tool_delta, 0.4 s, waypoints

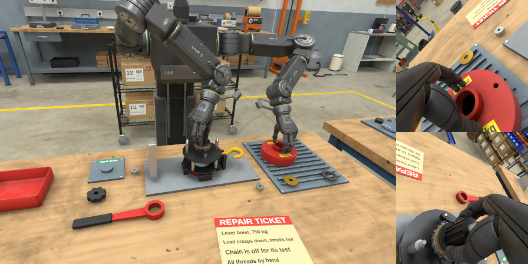R 31 371 633, 0 100 1, -51 0 -86, 35, tips 13 15 104, 20 63 106, 5 63 105, -9 36 47, -18 35 43. L 324 443 720, 0 100 0, -25 0 97, 59, tips 13 -4 105, 20 -75 106, 5 -75 105, -8 -34 56, -18 -33 50. Base. Camera 508, 2 49 87, 100 -4 0

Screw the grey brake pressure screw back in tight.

R500500499500501390509t499496500i500506500m500506500r500498505l501499505 L500500500500500500501t500500500i500500500m500500500r500500500l500500500 B500500500
